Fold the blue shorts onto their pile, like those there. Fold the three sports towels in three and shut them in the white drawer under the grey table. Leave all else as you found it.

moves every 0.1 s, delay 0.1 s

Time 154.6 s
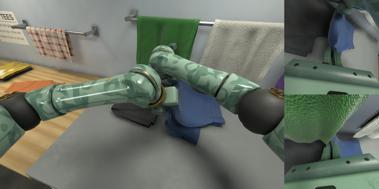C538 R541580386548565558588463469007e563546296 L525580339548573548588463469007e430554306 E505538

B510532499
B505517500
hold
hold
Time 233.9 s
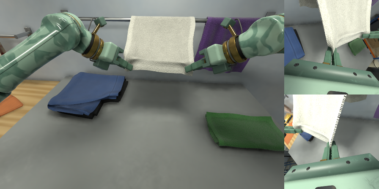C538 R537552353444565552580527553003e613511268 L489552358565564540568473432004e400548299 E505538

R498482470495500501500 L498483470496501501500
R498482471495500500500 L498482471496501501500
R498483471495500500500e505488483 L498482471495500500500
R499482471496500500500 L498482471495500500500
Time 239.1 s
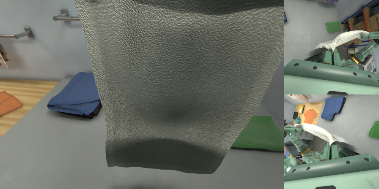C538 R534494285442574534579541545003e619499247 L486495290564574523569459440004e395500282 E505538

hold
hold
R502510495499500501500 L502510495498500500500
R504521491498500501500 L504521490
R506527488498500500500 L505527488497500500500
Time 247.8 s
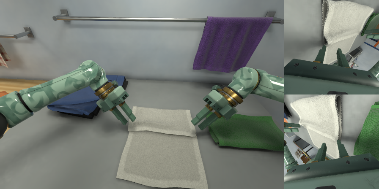C538 R548595328436574479575566506035e614543275 L489595334558575467573434480035e406559300 E505538

R512495497 L487496499
R512493495501500499500 L487493497501500500500
R510487490503500499500 L488487492504500499500
R509481486506500499500 L488481488506500499500
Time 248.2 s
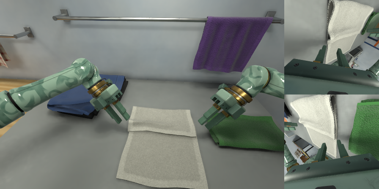C538 R553592327437575480575565506035e616542272 L483593334558575468573435479035e402558298 E505538

R508478484507500500500e517488478 L488479485507500499500
R508479484507500500500 L489479486507500500500
R509479484507500499500 L489479486507500500500
R507482486506500499500 L491482488506500499500
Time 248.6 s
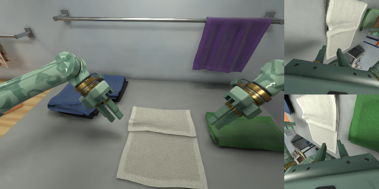C537 R556585322437577487576564512035e623538264 L478586329559577475572436474035e393555293 E505538

R504490492 L494490493
R501497497501499500500
hold
hold
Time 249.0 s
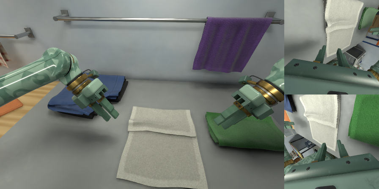C537 R558581318438578491576563516035e626536258 L476581326560578480572437470035e389553290 E505538

R496500496498507499520 L502500494503505502520
R493502493496515497500 L503502490505510504500
R492504491495518495500 L504504488507513505500
R492503491495518495500 L504504488507512505500
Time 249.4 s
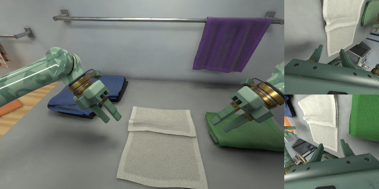C538 R557581316439579496579561503055e627537257 L477582324555581478571441461055e390552291 E505538

R492503491495518495500 L504504488507512505500
R492503491496518495500 L504503488506512505500
R492504491496518495500 L504503488506512504500
R493504491495517496500 L503504488507512504500
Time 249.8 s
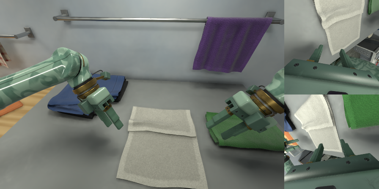C538 R553583313446584506581554479055e629536253 L478584319545586478566450444055e392552293 E505538

R492503491495517496500 L503504488507512505500
R493503491495518495500 L504503489506512505500
R493503490495518495500e499494502 L504503489506512504500
R492504490495518495500e498493504 L504504488507512504500
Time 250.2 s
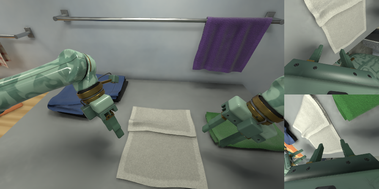C538 R550585309454588512576546455055e629535253 L480585314536591479558461428055e395551295 E505538

R492503490495518495500e497495506 L504504489507512505500
R493503490495518495500e495495508 L504503489507512505500
R493504490495518496500e495496509 L504503489506512505500
R493504490496518496500e493493510 L503503489506512504500
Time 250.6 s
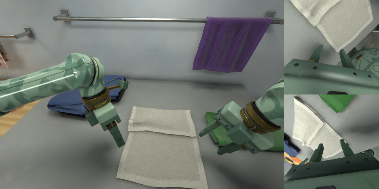C538 R547587305464592517565538434055e628533255 L481587310527595483546472416055e398550298 E505538

R493504490495518495500e492494513 L503503489506512504500
R493502490495517495500 L504503489507512505500
R493503489495517495500 L504503489507512505500
R493503489495518495500 L504503489507512505500
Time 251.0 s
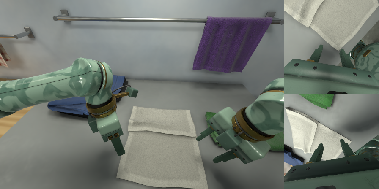C537 R545588301475595518548529417055e625531260 L483589305518598488532483407055e402549300 E505538

R493503489495518495500 L504503489507512504500
R493503488495518495500 L504503489507512504500
R493503489495518496500 L504503490506512505500
R493503489496518496500 L505503490506512505500
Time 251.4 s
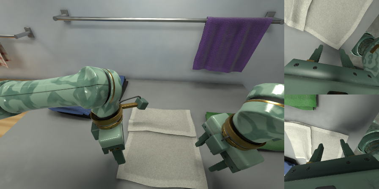C538 R542589297486598516526520406055e620529267 L484590301510599496516494402055e406548302 E505538

R493504489495517495500 L505502490507512504500
R492503488495517495500 L504502489507512504500
R492503488495517495500 L504502489506512505500
R493504488496516496500e482498515 L504504490506511505500
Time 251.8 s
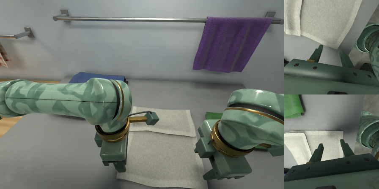C538 R539591292496599512503512401055e613528274 L486591297504600504499504400055e412546304 E505538

R496511491497511497500e490500510 L503510492504507503500
R498517493e496507506 L501518493
R499521495 L500521494
R500521495 L499521495
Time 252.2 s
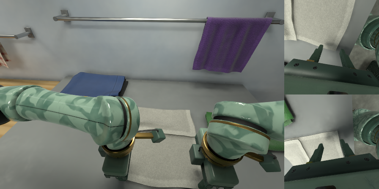C537 R537597289501600509490509401055e608529279 L487597294500600509490509401055e416548306 E505538

R500516497 L499515497
R500510498 L499511498
R500508500 L500508499
R500508500 L500508500
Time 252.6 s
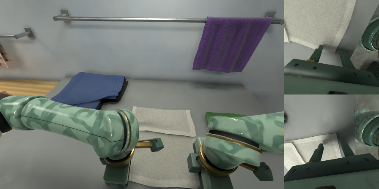C537 R537603288501600509490509401055e607533280 L487603293501600509490509401055e416553305 E505538

R500508500 L500508500
R500507499 L500507499
R500504499 L500504499
L500502500
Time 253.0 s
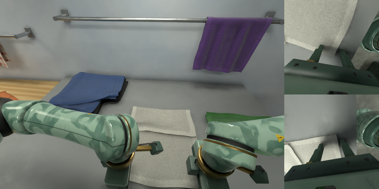C537 R537606288501600509490509401055e607535281 L487606293501600509491509401055e416556304 E505538

hold
hold
R500501500500500500460 L500503500501500500460
R500501501500500500460 L500503501501500500460
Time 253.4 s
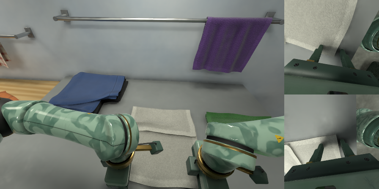C537 R537606288501600509490509401055e607536281 L487606293501600508490508401055e416556304 E505538

R500501503500500500460 L501503504501500500460
R501501503500500500491 L500503503500500500492
R501501503500500500495 L500503502500500500495
R501501504 L500503504
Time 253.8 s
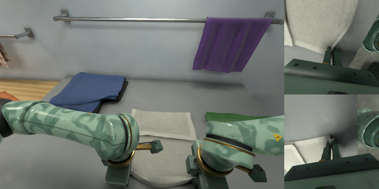C537 R537606289501600509490509401007e607536281 L487606294501600509490509401007e416556304 E505538

R500502505 L500504505
R500502505 L500504505
R501502505 L500504505e499507498
R501502505 L500504505
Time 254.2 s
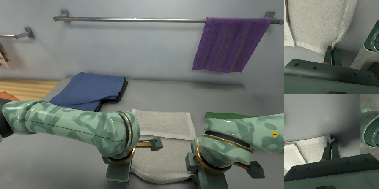C537 R537606291501600509490509401005e607536281 L487606296501600509490509401005e415557304 E505538

hold
hold
hold
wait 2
R500491504 L500493505
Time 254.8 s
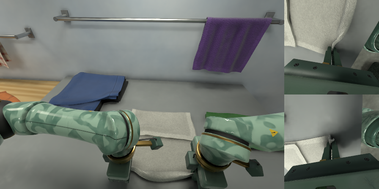C537 R537606291501600508490509401005e607536281 L487606296501600509490509401005e415558304 E505538

R501480508 L500482508
R501473510 L501474509
R501472509 L501472509
R500476512 L501476513
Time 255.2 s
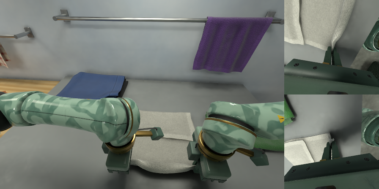C538 R538598294501600509490509401005e608532280 L487599299501600509490509401005e415552305 E505538

R501482517e498486499 L501481517
R502484519 L502484520
R502484519 L502484520e502494501
R502483519 L502483519
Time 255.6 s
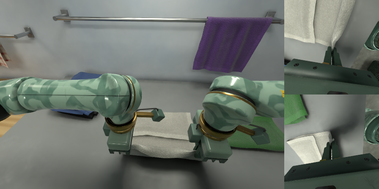C538 R538590301501600508490508401005e608526279 L488591306501600509490509401005e416545306 E505538

R502484520 L502485519500500500500
R502489521499500500500 L501489520499500500500
R502493521497500500500 L501493521497500500500
R502496522497500500500 L501495522496500500500
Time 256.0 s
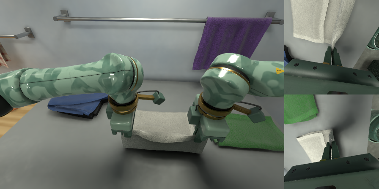C537 R539585310501600507490507401005e606523279 L489586315501600507490507401005e417543306 E505538

R502496522497500501500 L502496522496500500500
R502496521496500501500 L502496521497500501500
R502497520496500500500 L502497521497500501500
R502502521496500500500 L501502521496500500500
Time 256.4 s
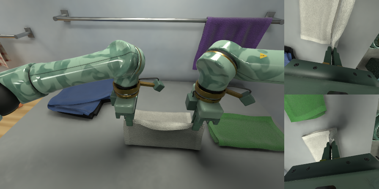C538 R540584319500600501491501400005e603523281 L490584324500600501490501400005e419542307 E505538

R502508522496500500500 L502508521496500500500e511512502
R503511522496500500500 L502512521496500500500
R503512521496500500500 L502512522496500501500
R502511520496500501500 L501511521496500501500
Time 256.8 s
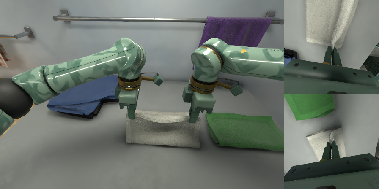C538 R541587328500600495491495401005e598524285 L491587333500600495490495401005e424545308 E505538

R502511520496500501500 L502511521496500501500
R502513519495500500500 L501513518495500500500
R502515516495500500500 L501515516495500500500
R501516515496500500500 L501516515496499500500
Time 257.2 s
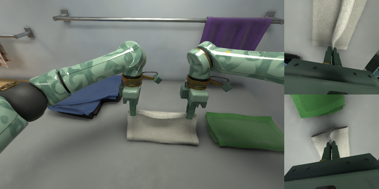C538 R542592336499599487491487401005e592528289 L491593341499599487490487401005e431548308 E505538

R501515514496501500500 L502516515496500501500
R502515514496501500500 L501515514496500501500
R502514513496500501500 L500514513496500501500
R501509508 L500509508
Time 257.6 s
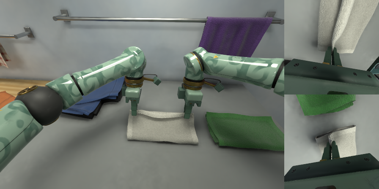C538 R542599343498598481490481402005e584532293 L492599348498598481491481402005e439551308 E505538

R500502503499500500500
hold
hold
R500500499
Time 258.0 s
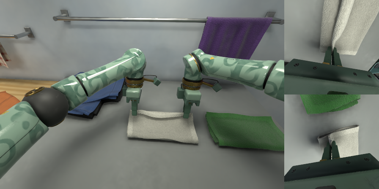C537 R542600344498598479490479403005e581534294 L492601349498598480491480403005e443552308 E505538

hold
R500499499500500500536 L500499499500500500535
hold
R500499499 L500498499
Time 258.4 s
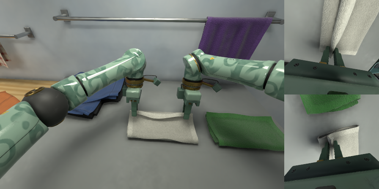C538 R542601344498598480490479403015e581534294 L492601349498598480491480403015e443552308 E505538

R500498498 L500498498
R500498499 L500498499
R500498505503500500500 L500499505503500500500
R501499511506500499500 L501499512506500499500
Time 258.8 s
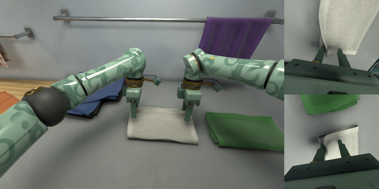C538 R542600344498598480490480403041e581534294 L492600349498598480491480403040e443552308 E505538

R502499515507500499500 L501499515507500499500
R501499516507500499500 L501499515507500499500
R501499516507500499500 L502498516507500500500
R501499515508500499500 L501499516508500500500
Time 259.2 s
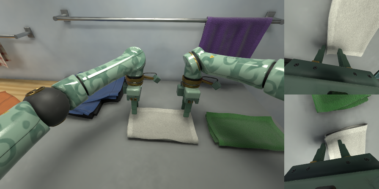C538 R543600350499599489490489401041e580534294 L493600355499599489490489401040e444552308 E505538

R502499515508500500500 L502499515508500499500
R502497514508500500500 L501497514508500499500
R501487509509500499500 L501486509509500499500
R500475504511500499500 L501475503511500499500
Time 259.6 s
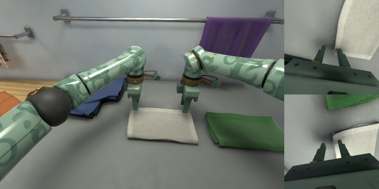C538 R544600356500600499490499401041e580534294 L493600361500600499491499400040e445551308 E505538

R499468499512500499500 L500468499512500499500
R500469499512500499500 L500469499512500499500
R500480499 L500481500507500499500
L500493500
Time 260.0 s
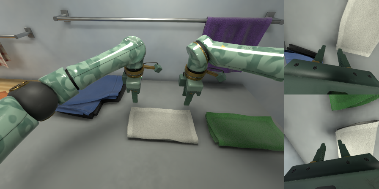C537 R544589357501599515490515402041e587528292 L494589362501599515491515402040e437548309 E505538

R500499500500500500500 L500499500500500500500
R500500500
hold
B497496504
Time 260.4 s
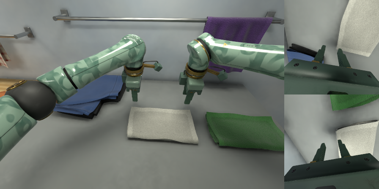C538 R544587357501599517490517402041e588526291 L494587362502598517491517402040e436547309 E505538

B491489510
B484480518
B478472524
B473466530
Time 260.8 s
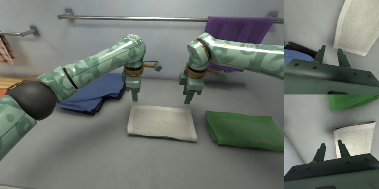C538 R544587357502599517490517402041e588526290 L494587362502599517491517402040e437547308 E505538

B469461534
B466457538
B465456538
B465456538
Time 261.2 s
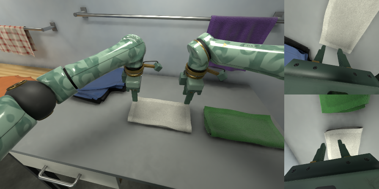C537 R544587357502599517490517402041e587527292 L494587362502598517491517402040e436547312 E505538

B467458537
B470461534
B474467529
B478473524
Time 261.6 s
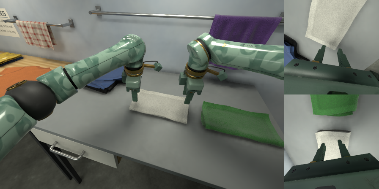C537 R544587357502599517490517402041e587527292 L494587362502598517491517402040e436547311 E505538

B484481518
B491489510
hold
hold
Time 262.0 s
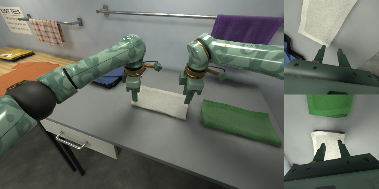C537 R544587357501599517490517402041e588527291 L494587362502598517491517402040e436548309 E505538

hold
hold
hold
E506503
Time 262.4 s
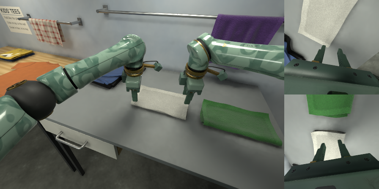C538 R544587357502599517490517402041e588527291 L494587362502598517491517402040e436547309 E505538

E527513
E552525
E567532
E561529
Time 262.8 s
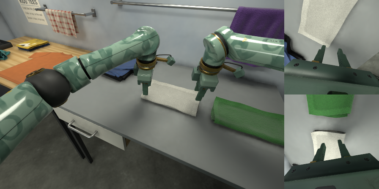C540 R554586353503599517482517403041e593526284 L505586363503598517483517403040e443547314 E510540

hold
hold
hold
hold
